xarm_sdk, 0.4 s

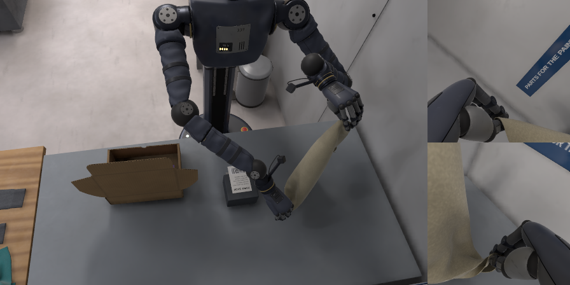R 686 125 75, 16 24 -96, 84 47 26, 0, tips 19 47 124, 22 58 128, 5 41 122, -13 47 122, -27 49 109. L 543 283 414, 64 40 -66, -70 -5 -71, 0, tips 13 -40 125, 21 -49 125, 5 -49 125, -12 -47 121, -28 -49 110. Base. Camera 986 -214 1196, -49 9 -87, 14 99 3
right.set_servo_cartesian([686.3, 124.7, 75.2, 164.6, -7.1, 121.2])
right.set_gripper_position(0)
right.move_thumb(18.7, 47.1, 123.8)
right.move_index(22.4, 58.2, 127.7)
right.move_middle(5.3, 40.9, 121.9)
right.move_ring(-12.9, 47.0, 121.9)
right.move_little(-27.3, 49.0, 109.1)
left.set_servo_cartesian([543.3, 283.0, 413.9, -133.0, 14.4, -71.2])
left.set_gripper_position(0)
left.move_thumb(13.5, -39.6, 124.5)
left.move_index(21.4, -48.9, 125.2)
left.move_middle(5.3, -48.7, 124.7)
left.move_ring(-12.2, -46.8, 121.3)
left.move_little(-27.9, -49.2, 109.5)
base.move(0.0, 0.0, 0.0)

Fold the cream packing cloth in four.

right.set_servo_cartesian([688.2, 134.1, 47.3, 165.0, -7.7, 119.8])
right.move_thumb(19.8, 77.3, 106.8)
right.move_index(19.0, 32.7, 117.0)
right.move_middle(4.6, 37.9, 120.0)
right.move_ring(-12.9, 47.5, 121.9)
right.move_little(-28.0, 48.5, 109.0)
left.set_servo_cartesian([541.1, 277.2, 406.6, -133.2, 15.0, -70.2])
left.move_thumb(19.7, -74.5, 106.5)
left.move_index(18.5, -28.4, 115.4)
left.move_middle(4.9, -40.0, 120.4)
